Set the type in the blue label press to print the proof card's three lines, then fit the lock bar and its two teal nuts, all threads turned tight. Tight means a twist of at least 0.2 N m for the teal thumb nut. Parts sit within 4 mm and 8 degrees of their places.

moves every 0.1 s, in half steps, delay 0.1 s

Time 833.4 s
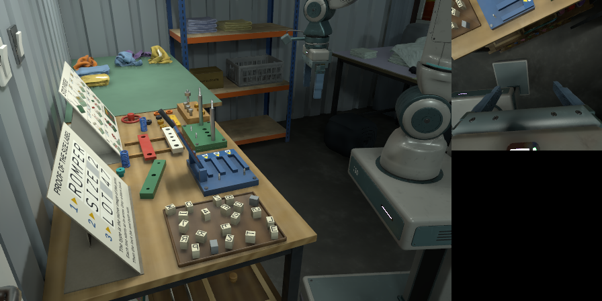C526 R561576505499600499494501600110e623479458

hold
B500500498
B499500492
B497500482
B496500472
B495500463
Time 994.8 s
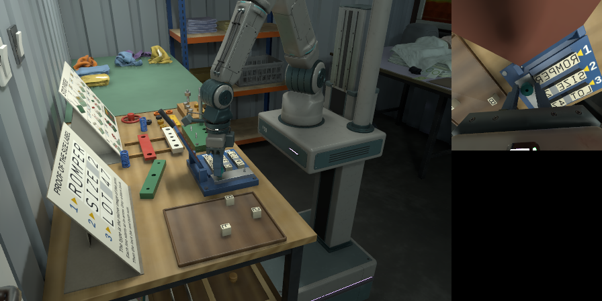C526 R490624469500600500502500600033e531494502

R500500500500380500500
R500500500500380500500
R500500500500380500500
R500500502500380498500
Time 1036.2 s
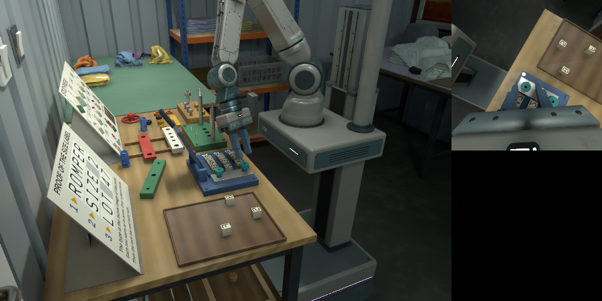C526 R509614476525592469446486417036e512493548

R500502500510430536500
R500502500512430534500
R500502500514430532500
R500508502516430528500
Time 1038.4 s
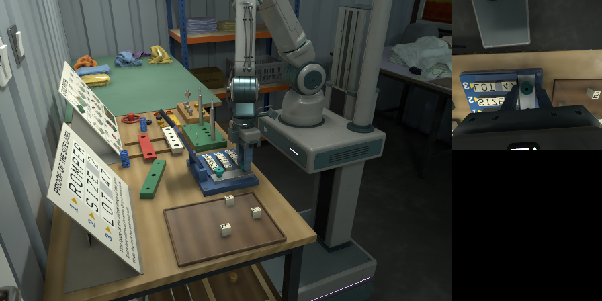C526 R509623476500600499539499408036e517492526

hold
hold
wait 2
R500502502
R500504502
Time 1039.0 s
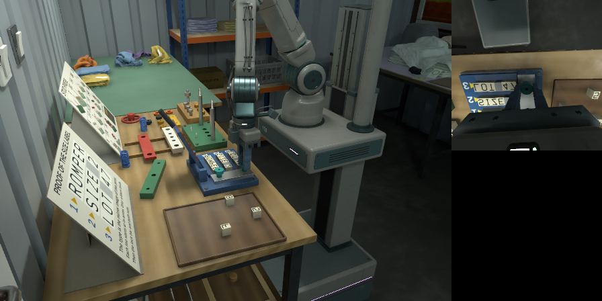C526 R509623476500600499540499408025e517492526

hold
hold
R500504502502550500500
R500504502502600500500
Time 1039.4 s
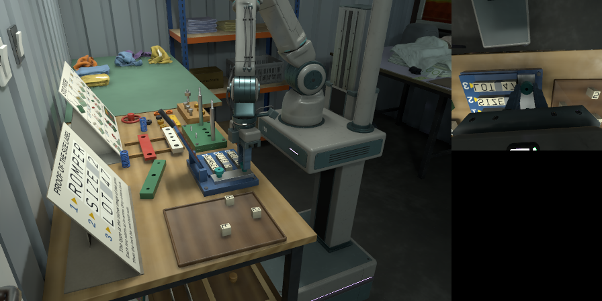C526 R509623476500600499537499407024e517492526

R500502500502624500500
R500502500502624500500
R500502500500624500500
R500502500500624500500
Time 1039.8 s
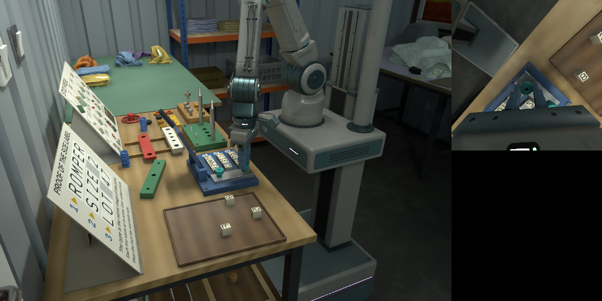C526 R509623476500600500454500411024e523490521

R500502500500626498500
R500502500500626498500
R498502500500624500500
R498502500500624500500
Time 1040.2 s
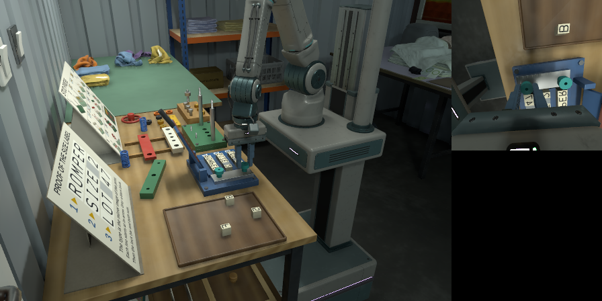C526 R509623477500600499402500481024e529489516

R498502500500624500500e530500472
R498502500500624500500
R498502500500624500500
R498502500500624500500
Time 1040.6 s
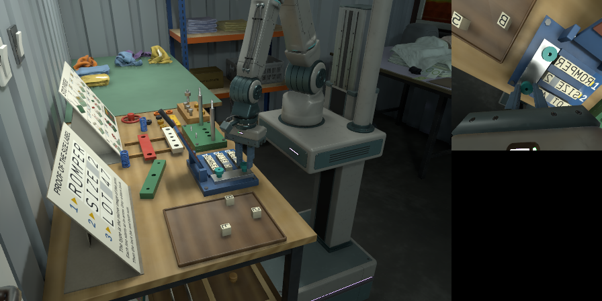C526 R510624476500600500423500564024e535489511

R496502500500624500500
R496502500500624500500
R496502500500624500500
R496502502500624500500
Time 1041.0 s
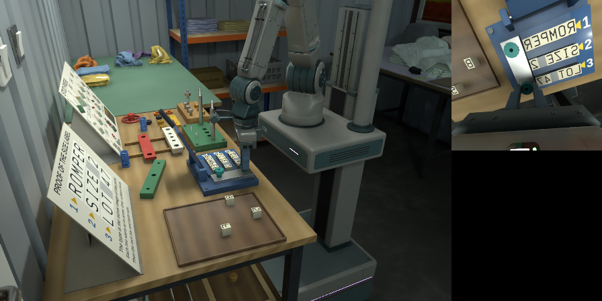C526 R510624476501600500501500600024e540489507

R496502502500624500500
R496502502500626500500
R496502502502626502500
R496502502502624502500
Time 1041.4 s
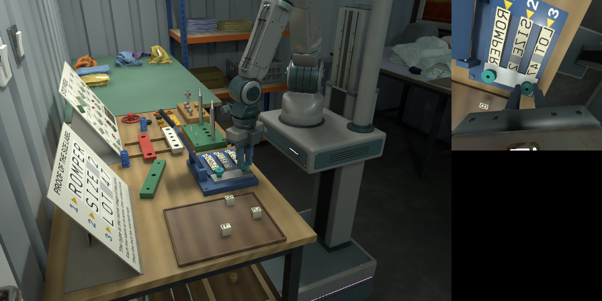C526 R510624476501600499585500552024e547490501

R496502504500624500500
R498502504500616500500
R498502504502574500500
R498502504502530500500
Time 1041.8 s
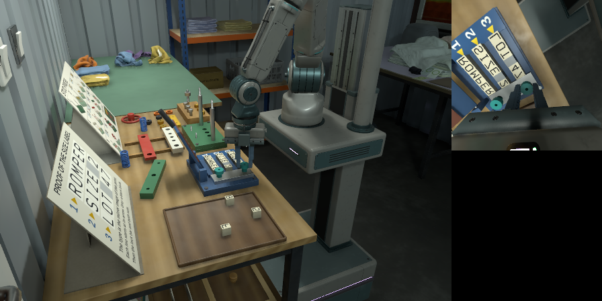C526 R509624476501600499599499483024e552491498

hold
hold
R498502504502498502510
R498502504500498502509
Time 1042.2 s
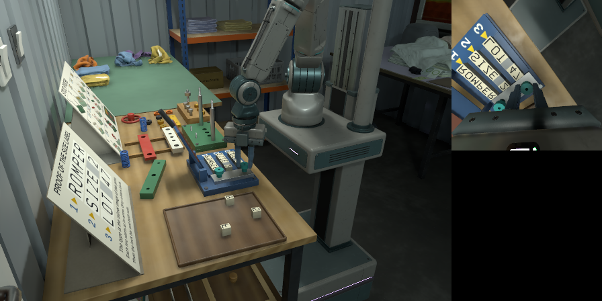C526 R509624476500600499597499477029e553492497

hold
hold
R500500498502492500500
R500500498502452500500
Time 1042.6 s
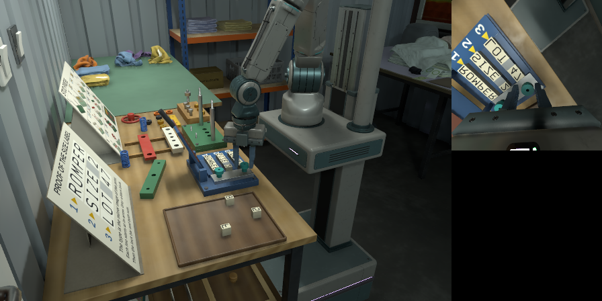C526 R509624477500600499598500478033e553491497

R502500498500408500500
R500500500500384498500
R500500500500378498500
R500500500500378500500
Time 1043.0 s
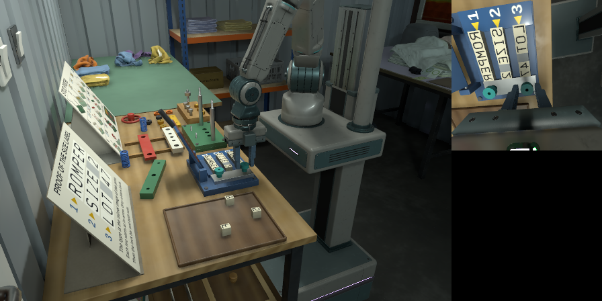C526 R509624476500600500591500542033e549490500

R500498500500380500500
R500498502500380500500
R498500500500380500500
R500500500500378500500
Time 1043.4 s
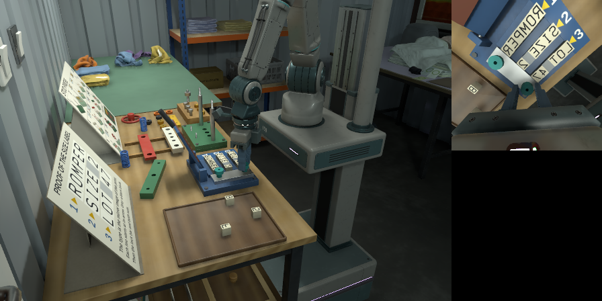C526 R509624476500600500516500599033e542489506

R500500500500378500500
R500500500500380498500
R500500502500380498500
R500500500500380500500
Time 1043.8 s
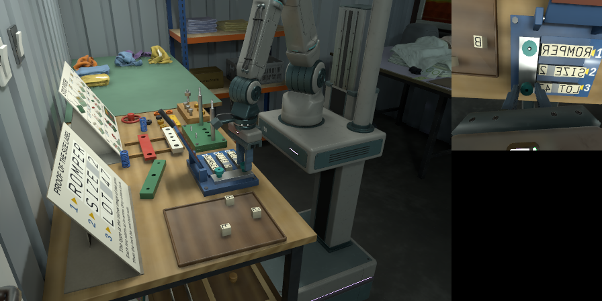C526 R509624476500600500443501582033e537489509

R500500500500380500500
R500500500500380500500
R500500500500380500500
R500500502500378500500
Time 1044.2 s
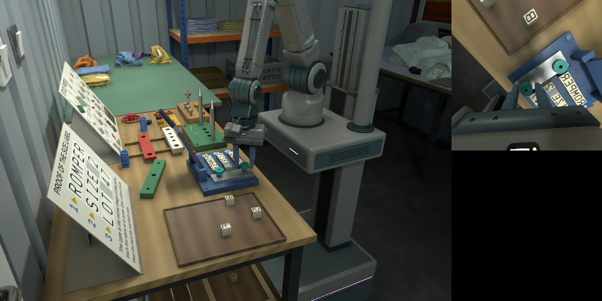C526 R509624476500600500400500498033e531489514

R500500500500378500500
R500500500500380500500
R500500500500380500500
R500500502500380500500e476506518
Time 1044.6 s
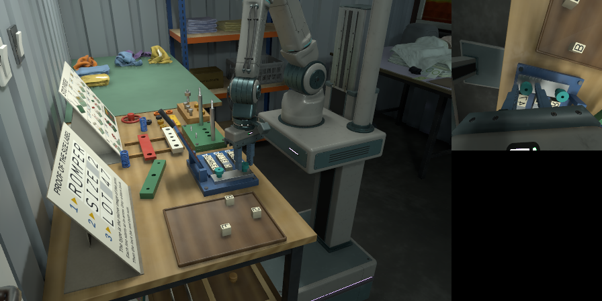C526 R509624476500600500429500429033e527490518

R500500500498388500467
R500500500498428500500
R500500500500472500500
hold
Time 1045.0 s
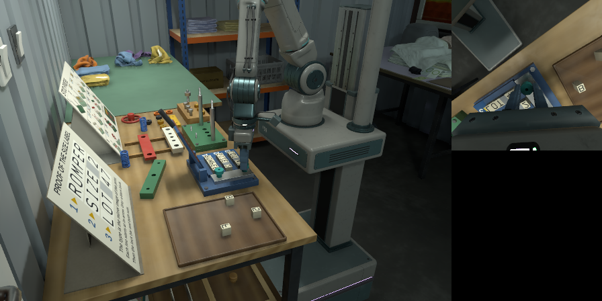C526 R509624476500600500487500401024e522491521

R498500500500508500500
R498502500500550500500
R500502500500594500500
R500502500500618500500
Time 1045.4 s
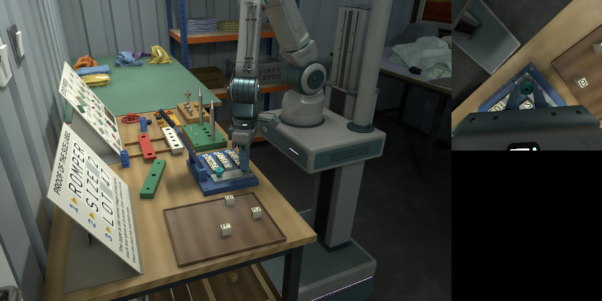C526 R509624476500600500465500406024e523491521

R500500500500622500500
R500500500500624500500
R498500500500622500500
R498500500500622500500
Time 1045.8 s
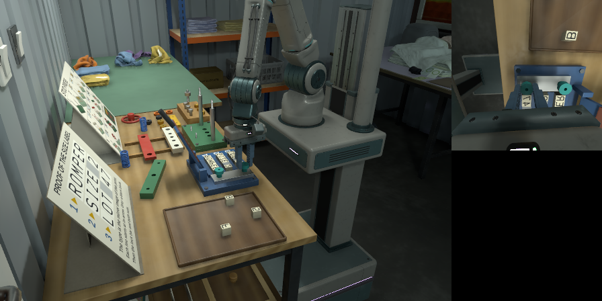C526 R509624476500600499403500477024e530489515

R498500498500622500500
R498500498500622500500
R498500498500620500500
R498500498500620500500
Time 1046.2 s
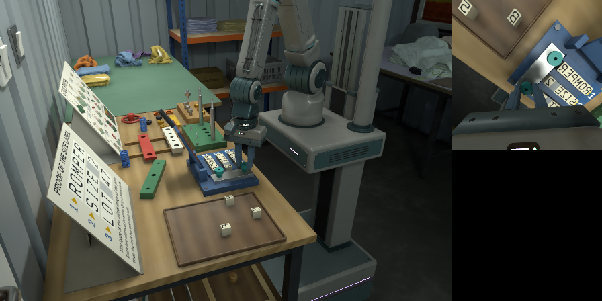C526 R510624476500600500420500560024e535489511

R498500498500622500500
R498500500500622500500
R498500500500620500500
R498500500500620500500
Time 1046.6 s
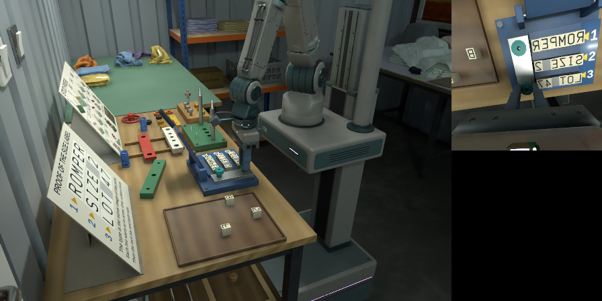C526 R510624476500600500483500599024e539489508

R498500500500622500500
R498500500500622500500
R498500500500622500500
R498500500500622500500
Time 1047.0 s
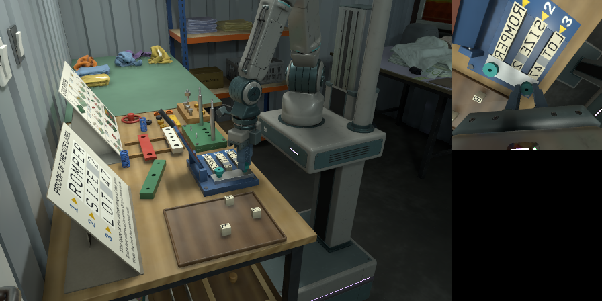C526 R510624476501600499565500576024e544489504

R498500500500620500500
R498498500500620500500
R498498500500614500500
R498498500500574500500
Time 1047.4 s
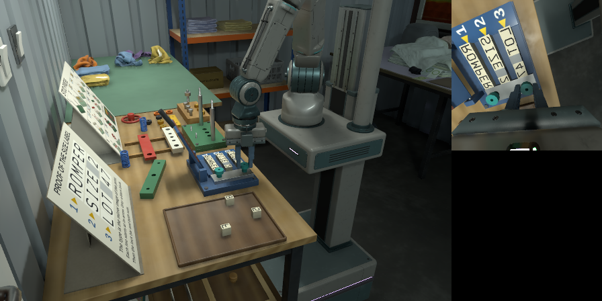C526 R509624476500600499600500500024e550491499

hold
R498498500500504500500
hold
R498498500500500500510
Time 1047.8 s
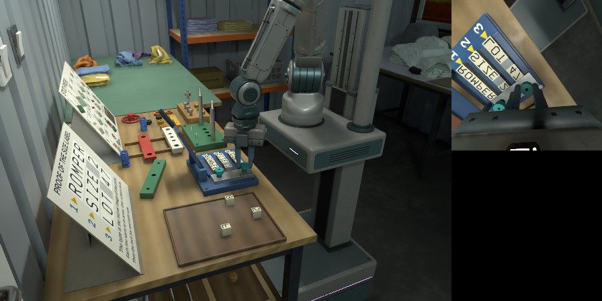C526 R509624476501600499597499477024e552492497

R498498500500500500509
hold
hold
R502500500500490500500
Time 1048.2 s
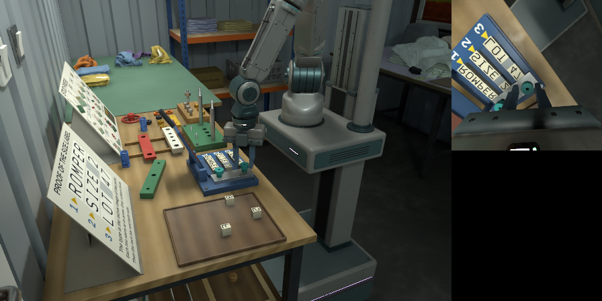C526 R509624476500600499597499477033e552492497

R502500500500450500500
R500500502500406500500
R498500502500384500500
R500500502500380500500
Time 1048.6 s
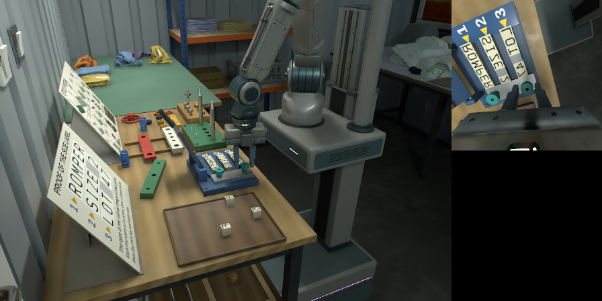C526 R509624476500600499598500522033e550491499

R500500500500380500500
R500500500500378500500
R500500500500378500500
R500500500500380500500
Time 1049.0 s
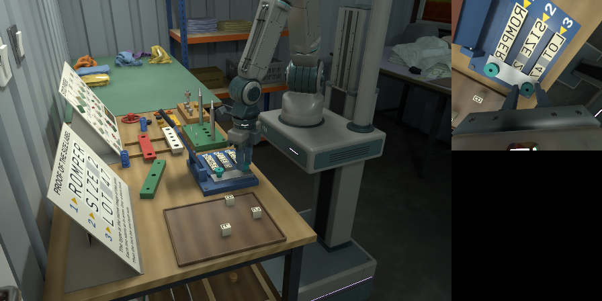C526 R509624476500600500536500593033e543489505

R500500500500380500500
R500500500500380500500
R500500500500380500500
R500500500500380500500
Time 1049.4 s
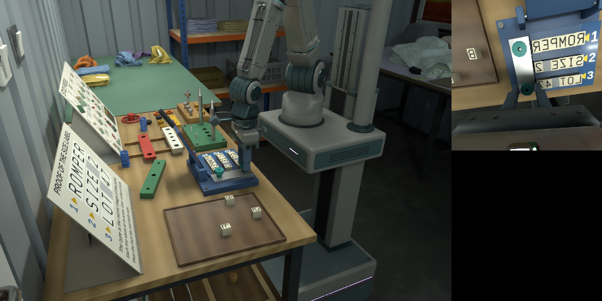C526 R509624476500600499462501592033e539489508

R500500500500378500500
R500500502500378500500
R500500502500380500500e480502514
R500500500500380500500
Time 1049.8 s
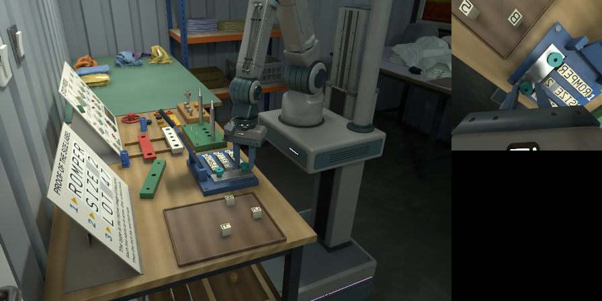C526 R509624476500600499402500520033e532489513

R500500500500380500500
R500500500500380500500
R500500500500380500500
R500500500500378500500
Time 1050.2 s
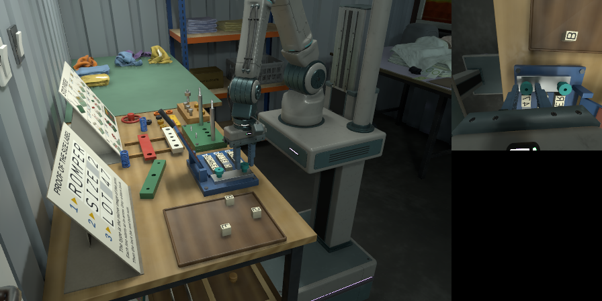C526 R509624476501600499416500446033e529489516

R500500502500378500500
R500500500500388500467
R500500500500428500500
hold
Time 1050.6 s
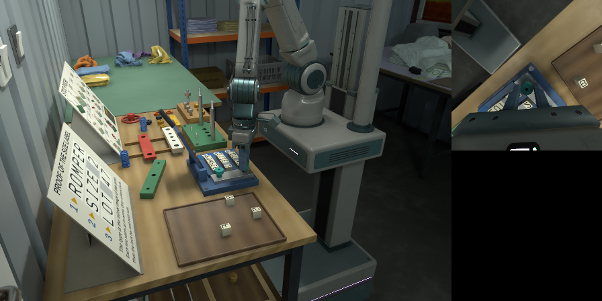C526 R509624476501600500485500401025e522491521

hold
R498500500498508500500
R500500500500548500500
R500500500500594500500
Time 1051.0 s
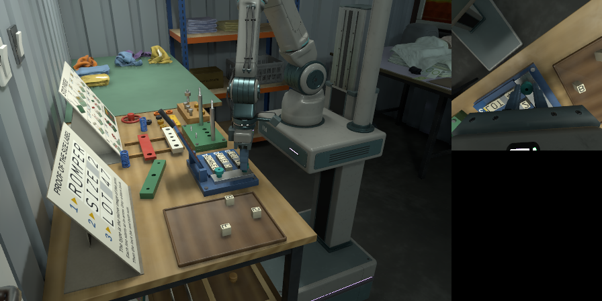C526 R509624476501600500474500403024e522491521

R500500500500618500500
R500500500500622500500
R500500500500620500500
R498500500500620500500
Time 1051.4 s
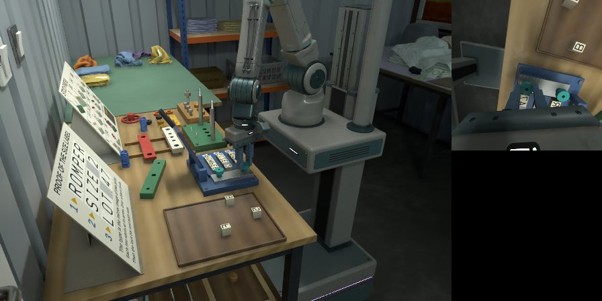C526 R509624476500600499415500447024e527490517

R498500500502622500500
R498500498502622500500
R498500498500620500500
R498500498500620500500
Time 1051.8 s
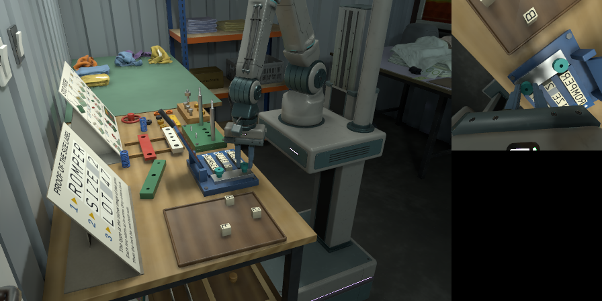C526 R510624476501600500405501531024e532489513

R498500498500622500500
R498500498500622500500
R498500500500622502500
R498498500500620502500
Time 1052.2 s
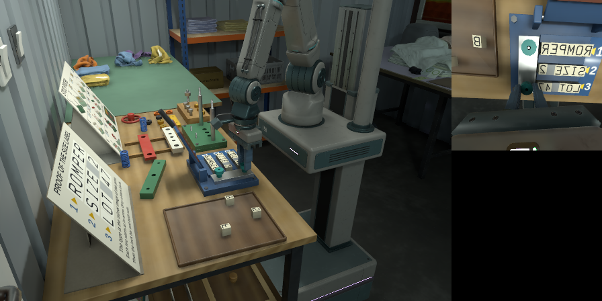C526 R510624476501600500463501593024e537489509

R498498500500620500500
R498498500500620500500
R498498500500622500500
R498498500500622500500
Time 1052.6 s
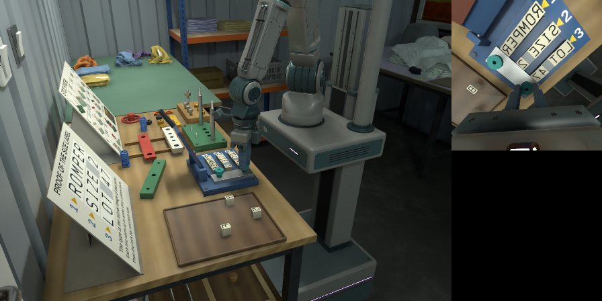C526 R510624476501600499547500588024e543489505

R498498500500620500500
R498498500502620500500
R498498500502622500500
R498498500500614500500
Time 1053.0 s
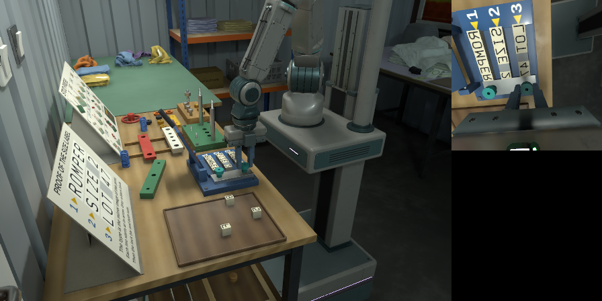C526 R510624476501600500598499521024e548490500

R498498500500572502500
R498498500500528500500
hold
hold
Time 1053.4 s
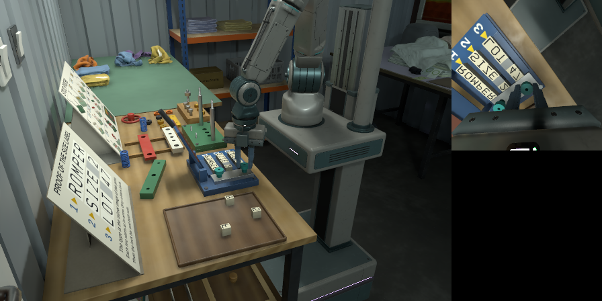C526 R509624476501600500597499477024e552492496

R498498500500498500510
R498498500500498502509
hold
hold
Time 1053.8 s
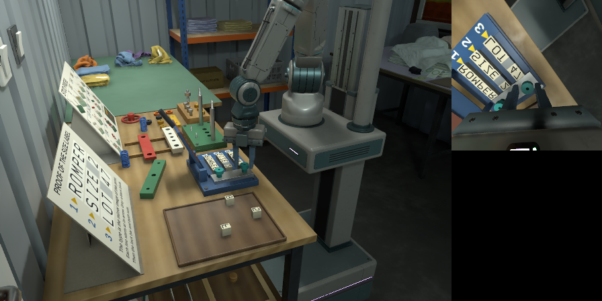C526 R509624476500600500597500477033e552492497

R502500500500492498500
R502500500500452498500
R500500502500408500500
R498500502500384500500
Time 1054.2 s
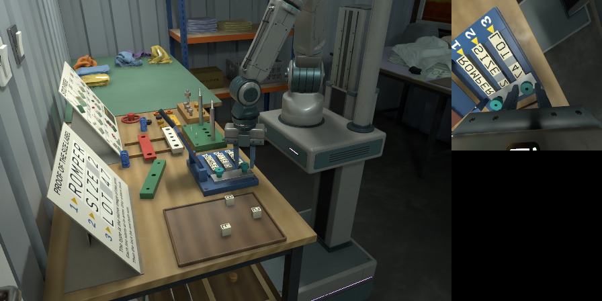C526 R509624476500600500600500500033e551491497

R500500502500378500500
R500500500500378500500
R500500500500378500500
R500500500500380500500
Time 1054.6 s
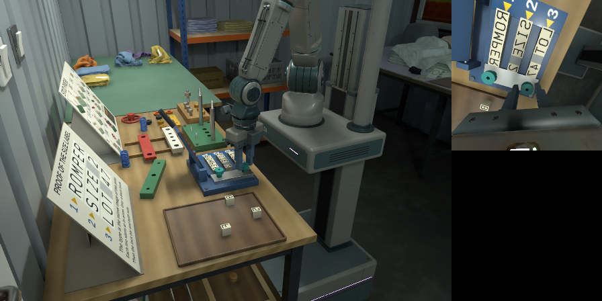C526 R509624476500600500564500577033e545490503

R500500500500380500500
R500500500500380500500
R500500500500380498500
R500500500500380498500
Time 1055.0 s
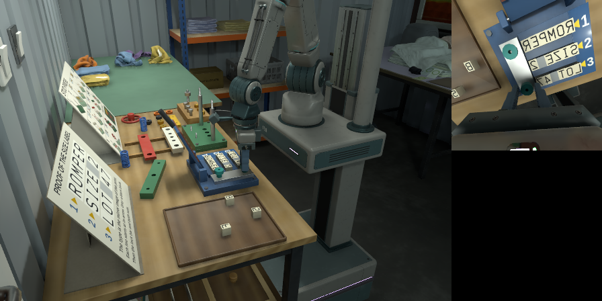C526 R509624476500600499472501596033e538489508

R500498500500378500500
R500498500500378500500
R500500502500380500500e482500514
R500502502500380500500
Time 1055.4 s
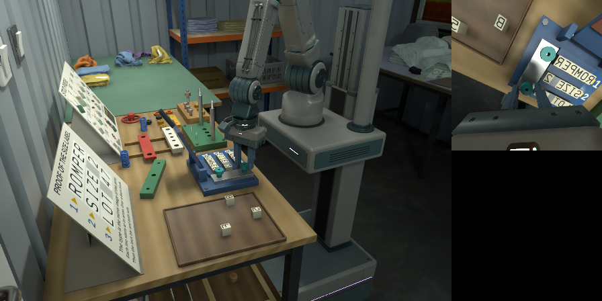C526 R509624476501600500409501540033e534489512

R502500500500380500500
R500500500500380500500
R498500500500380500500
R500500500500378500500
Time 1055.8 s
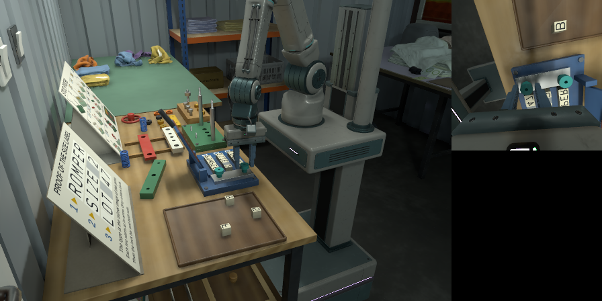C526 R509624476500600500410500456033e529489516

R500500500500378500500
R500500502498380500500
R500500500498388500467
R500500500500428500500
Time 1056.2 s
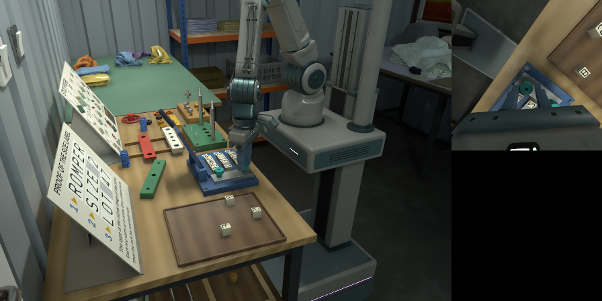C526 R509624476500600500465500406033e524490519

R500500500500472500500
hold
R500500500500508500500
R500500500500550500500
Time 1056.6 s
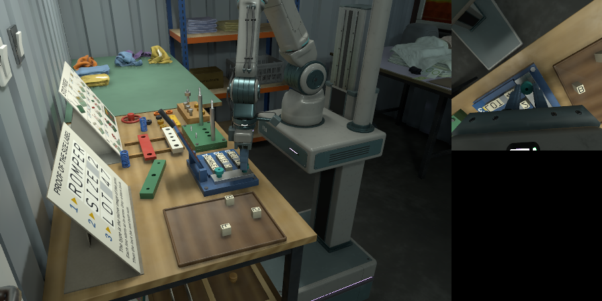C526 R509624476500600500486500401024e522491521

R500500500500594500500
R500500500500616500500
R500500500500620500500
R500500500500622500500
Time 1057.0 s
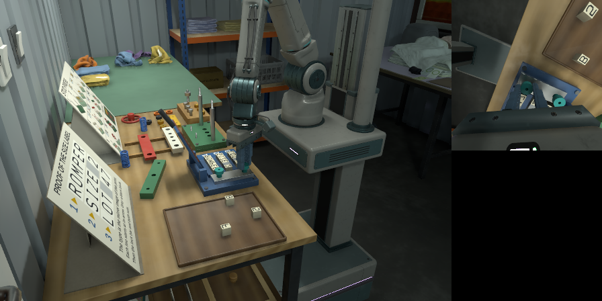C526 R509624476500600499422500438024e527489517

R500500498500622500500
R498500498500620500500
R498500498500620500500
R498500498500620500500
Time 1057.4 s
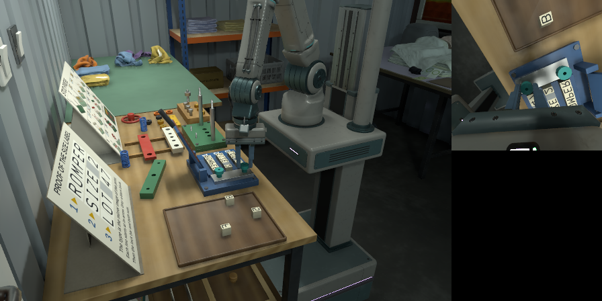C526 R510624476500600500402500520024e533489513

R498500498500622500500
R498500498500622500500
R498500498500620500500
R498500498500620500500
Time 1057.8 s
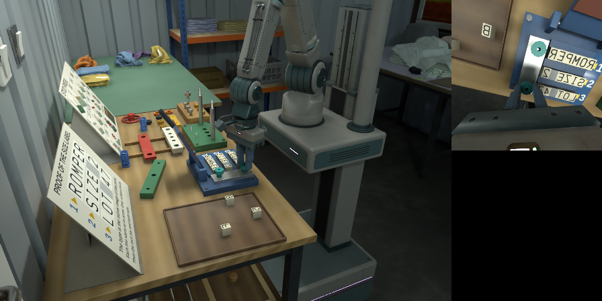C526 R510624476500600500443500582024e537489510

R498498498500622500500
R498498500500622500500
R498498500500620500500
R498498500500620500500
